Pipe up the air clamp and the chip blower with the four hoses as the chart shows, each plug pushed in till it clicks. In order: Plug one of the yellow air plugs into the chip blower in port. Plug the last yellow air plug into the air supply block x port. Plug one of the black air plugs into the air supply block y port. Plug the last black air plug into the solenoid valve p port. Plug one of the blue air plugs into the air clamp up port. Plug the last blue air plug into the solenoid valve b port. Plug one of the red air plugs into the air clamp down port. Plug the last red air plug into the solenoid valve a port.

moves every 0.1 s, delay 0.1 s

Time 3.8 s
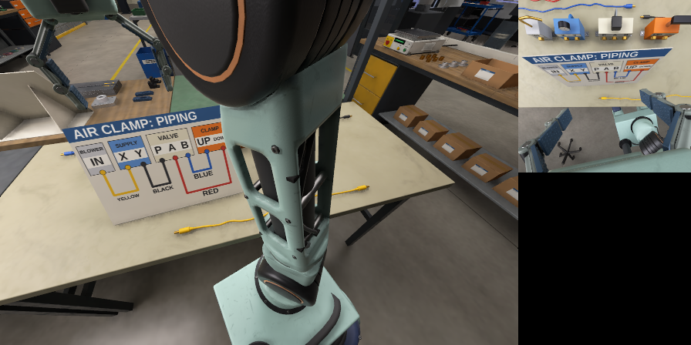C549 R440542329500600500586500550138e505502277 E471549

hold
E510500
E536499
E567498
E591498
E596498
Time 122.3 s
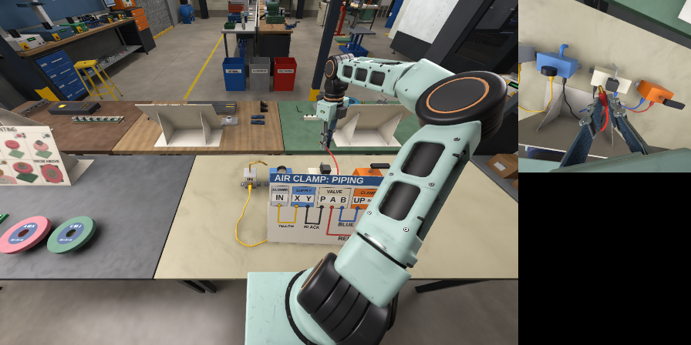C549 R574618385510598485586499551015e585537311 E500549

R511526463495527499500
R508535467495525499500e513503490
R506544471495524499500e514510495
R505553476496519500500e514515501
R505558482497512500500e514520506
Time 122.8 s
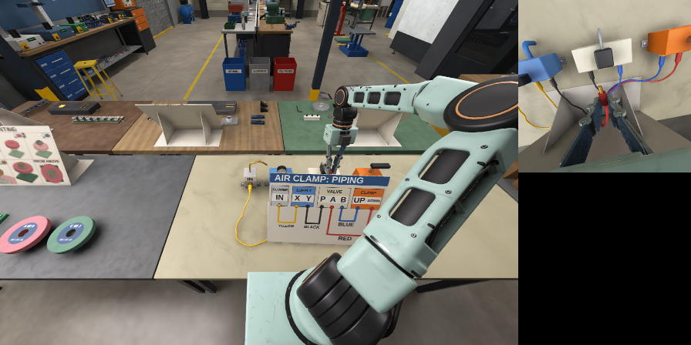C549 R578636366502597474600500505015e592536303 E500549

R506558490499505500500e513524509
R506555496501501500500e511525510
R505543501503498500500e508520508
R504530502503495500500e505513505
R502514502e502506502
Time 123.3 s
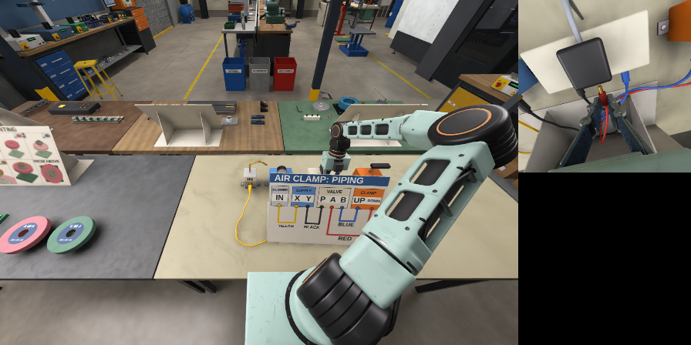C549 R581664362499596474600501500015e598549308 E500549

R501504501
R500500500
hold
R500500501
R502500504501500500500
R503500508
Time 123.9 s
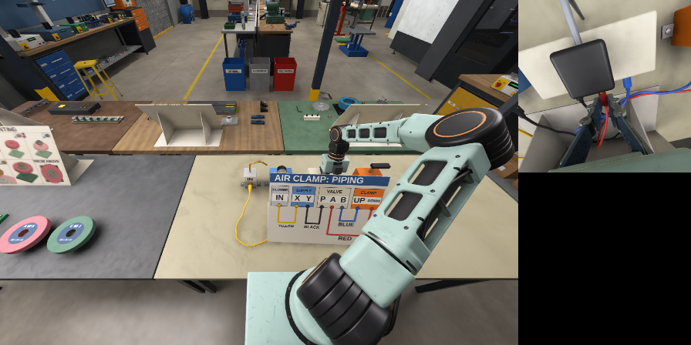C549 R582667363500597475600500502015e599551309 E500549

R502500508
R501500507
R500500506
R500500506
hold
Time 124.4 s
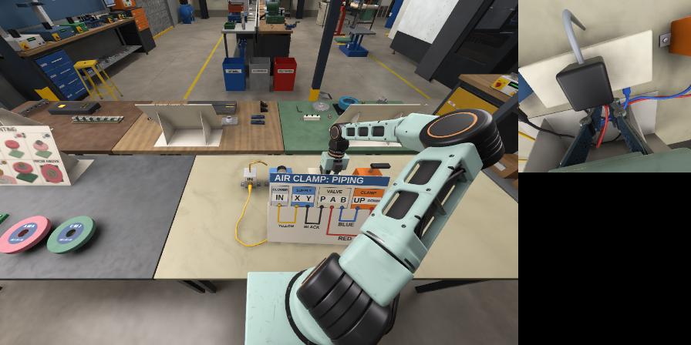C549 R582667366500597475600500502015e598552311 E500549

hold
R500500502
hold
R500500503
R500500507502500500500
R500500513503500500500
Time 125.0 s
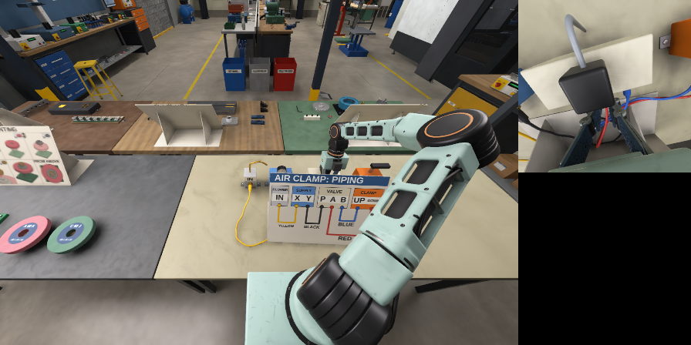C549 R582667367500597475600500502015e598553312 E500549

R500500516503500500500
R500500518504500500500
R500500516
R500500512
R500500504
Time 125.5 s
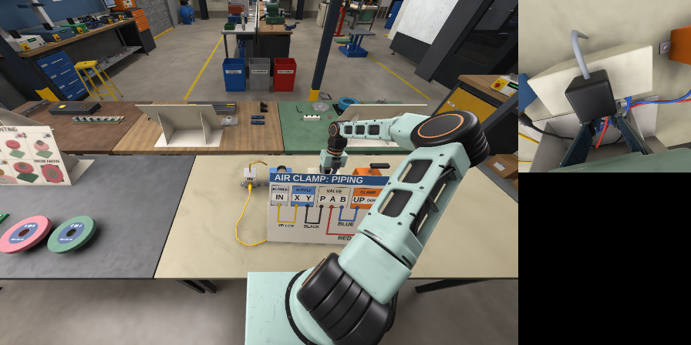C549 R582667371500597475600501502015e597554315 E500549

R500500495e507491487
R500500493
hold
hold
R500500496499500500514
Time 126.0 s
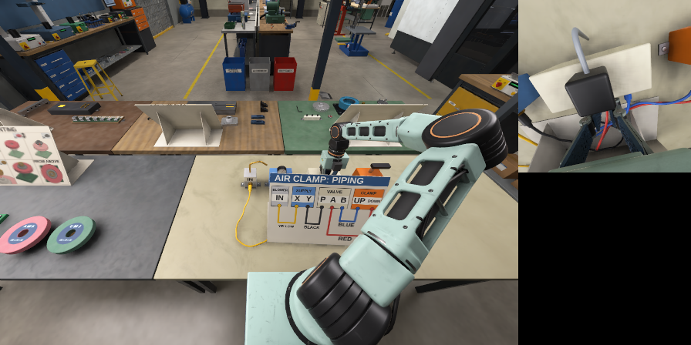C549 R582667369500598480600500502014e598552310 E500549

R500500498499500500513
R500500499
R500500502500500500500
hold
R500497501501500500500
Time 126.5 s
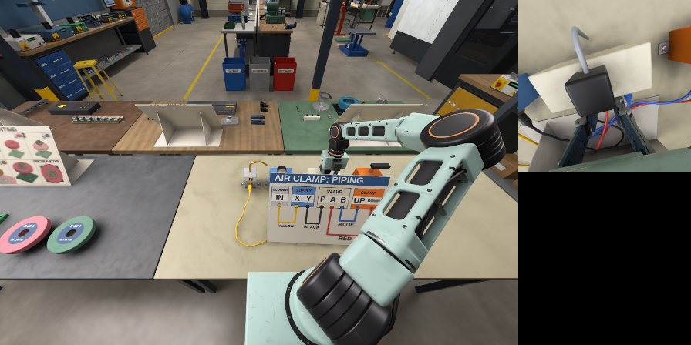C549 R582667370500598480600500502028e598552310 E500549

R500487502
R499474502
R496460503501500500500
R492449504503500500500e493473485
R488445504504500500500e492472481
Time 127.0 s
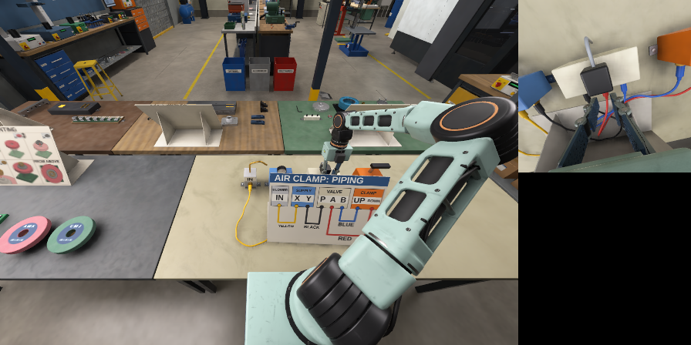C549 R581653371500598482600500502028e596545307 E500549

R486445503505500500500e489470480
R482444504506500500500e486470480
R482444504506500501500e485472480
R482447504506500501500e485475481
R483452504505500500500e486478483
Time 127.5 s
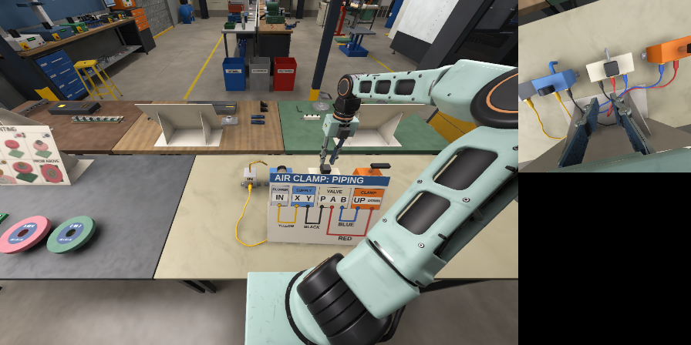C549 R572619373500600495600500502028e588526294 E500549

R486463503504500500500
R491475502503500501500
R496487501
R499496501500500500500
hold
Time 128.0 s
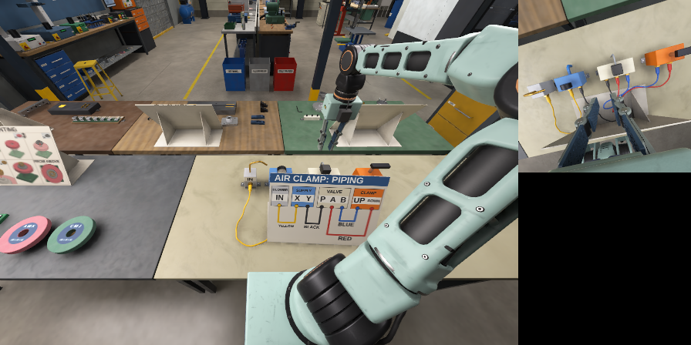C549 R567607374500600500600500502028e584520290 E500549

hold
hold
hold
hold
hold
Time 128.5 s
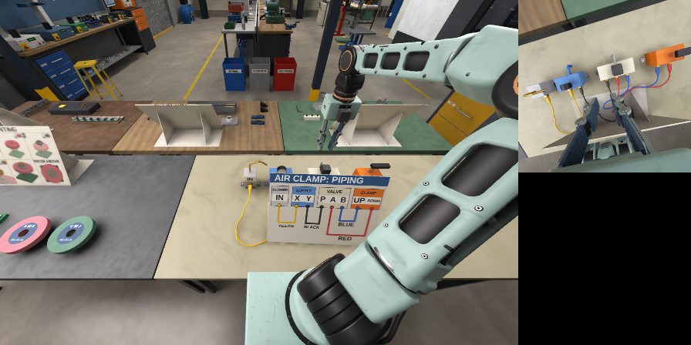C549 R567607374500600500600500502028e584521290 E500549

hold
hold
hold
hold
hold
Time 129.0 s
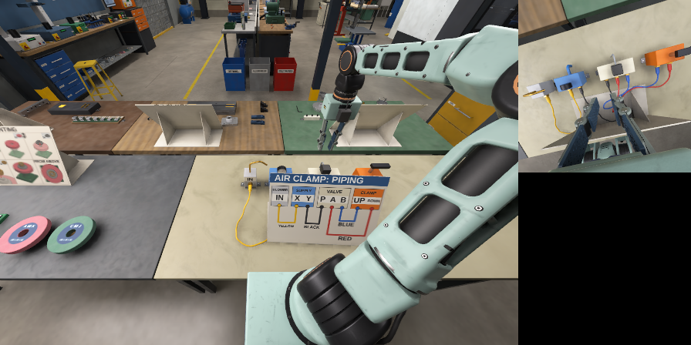C549 R567607374500600500600500502028e584521290 E500549

done
